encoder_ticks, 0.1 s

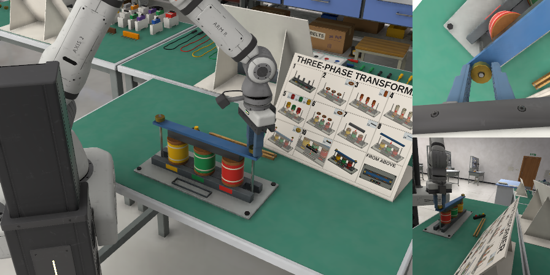R joints 96 25 111 0 44 165, 14 -483 958, 0 0 -100, 99 17 0, 27. Torso joints 505. Base. Camera -971 -178 1620, 84 -16 -52, -18 -98 0
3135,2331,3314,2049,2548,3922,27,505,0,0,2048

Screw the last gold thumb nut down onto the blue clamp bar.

3134,2331,3314,2049,2547,3922,42,505,0,0,2048
